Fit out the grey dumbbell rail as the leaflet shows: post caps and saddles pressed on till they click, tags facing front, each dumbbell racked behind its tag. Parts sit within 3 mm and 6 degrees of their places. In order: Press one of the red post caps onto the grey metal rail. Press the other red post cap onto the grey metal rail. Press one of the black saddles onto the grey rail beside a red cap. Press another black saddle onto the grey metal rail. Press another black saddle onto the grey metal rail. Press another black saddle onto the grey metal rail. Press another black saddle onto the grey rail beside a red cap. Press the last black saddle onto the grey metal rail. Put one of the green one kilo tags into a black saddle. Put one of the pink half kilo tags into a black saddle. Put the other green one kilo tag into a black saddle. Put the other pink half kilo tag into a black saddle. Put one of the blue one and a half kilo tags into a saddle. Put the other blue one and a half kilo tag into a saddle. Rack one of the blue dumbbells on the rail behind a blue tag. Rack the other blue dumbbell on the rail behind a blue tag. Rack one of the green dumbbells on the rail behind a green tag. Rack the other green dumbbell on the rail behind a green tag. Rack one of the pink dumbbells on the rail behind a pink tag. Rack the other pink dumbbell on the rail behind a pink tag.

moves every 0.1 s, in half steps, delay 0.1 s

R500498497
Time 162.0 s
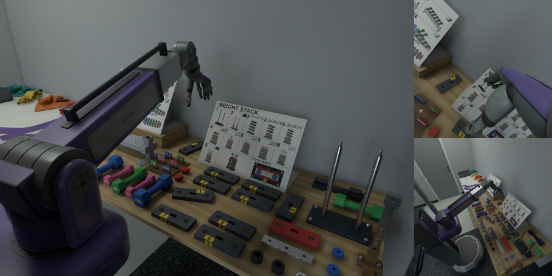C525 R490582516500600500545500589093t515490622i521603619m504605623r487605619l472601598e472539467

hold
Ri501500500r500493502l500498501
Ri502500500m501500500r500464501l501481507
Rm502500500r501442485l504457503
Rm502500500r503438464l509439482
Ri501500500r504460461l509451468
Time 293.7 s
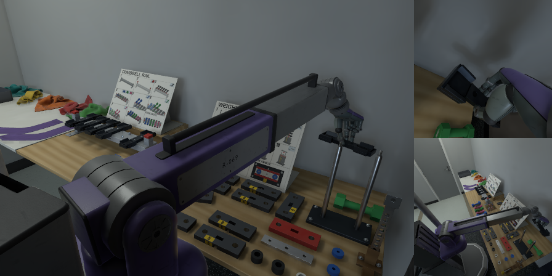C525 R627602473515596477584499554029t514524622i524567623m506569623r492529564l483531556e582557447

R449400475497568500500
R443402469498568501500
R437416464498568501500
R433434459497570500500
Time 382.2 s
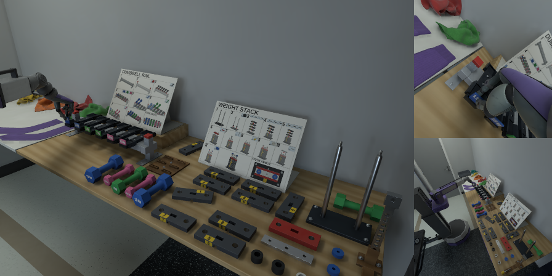C525 R318629579510599490546505589000t515539622i524554621m506552622r492529564l483531557e303576533

R500500500501500502500
R497500500504500505500
R499504496506500508500
R505508493506500511500
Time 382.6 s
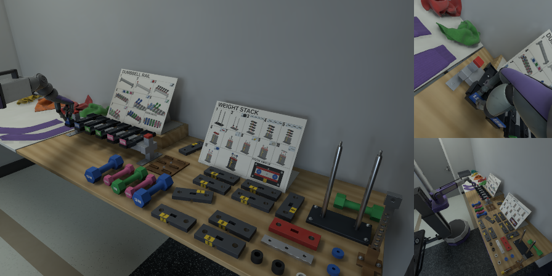C525 R318630580508599491546504589000t515539622i524554621m505552623r492529564l483531557e304577533

R508510494506500511500
R506510495506500511500
R503506495
hold
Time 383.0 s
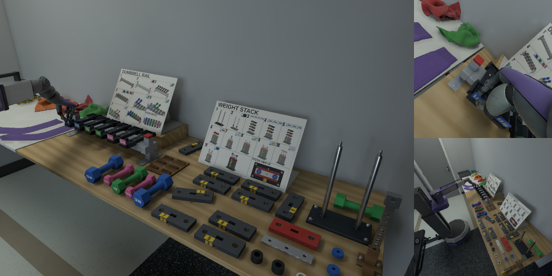C525 R319632579501600495546504589000t515539622i524554621m505552623r492529564l483531557e307579530

hold
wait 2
Rt500505498i499498499m500496498r500500499
R502500499t499500500i500501500m500499500r500500499
Rt500499500m500501500r499500500
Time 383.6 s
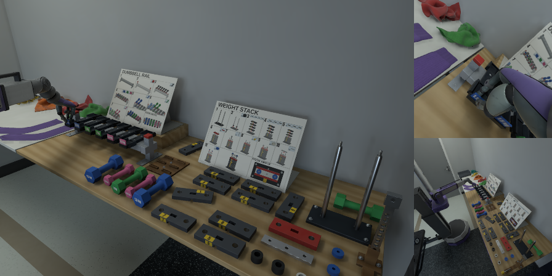C525 R319632579500600495546504589000t515538622i524554621m506552623r492529564l483531557e308579530

Rr499500500
R502500496t500499500i500501501m500501500r500500499
Rm500502500r500500499
Rt500495500i500505502m500506500r501500500l500500501
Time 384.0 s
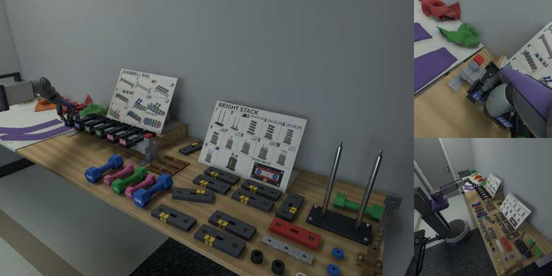C525 R319633579501600495546504589004t515536622i524556621m506554623r492528565l483531557e308579530

Rt500493500i500507502m500510500r500501505l499501504
Rt500495500r500501506l500500506
Rt500498500l500500510
R502496499t500501500i500501500m501500500r499502508l500501507
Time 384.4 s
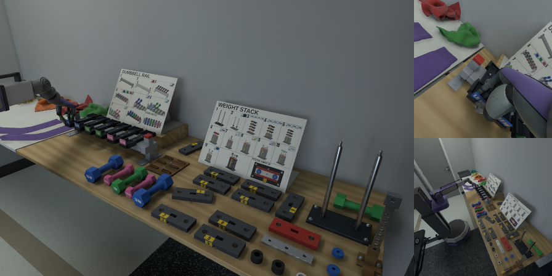C525 R319633579501600495546504589017t515531622i524563623m506563623r492529570l482532561e308579529

R502488499t500498500i500504500m501503500r500501503
R503476495t500494500i500507500m500506500r500501503l500501502
R514460486500504500500t500491500i500510500m500510500r500501503l500500502
R528450474500510500500t500489500i500511500m500511500l500500502
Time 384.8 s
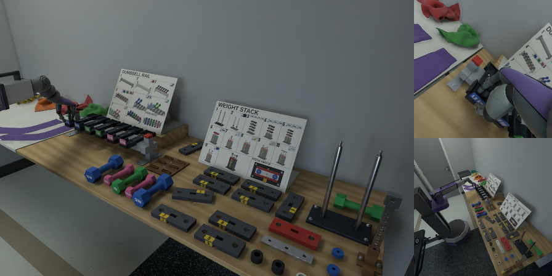C525 R319630578500600495546504589025t515528622i524568623m506568623r492531575l482532567e308578529

R547456456500518500500l500500504
R566472441502524499500
R585486423502530499500
R597496413502534499500
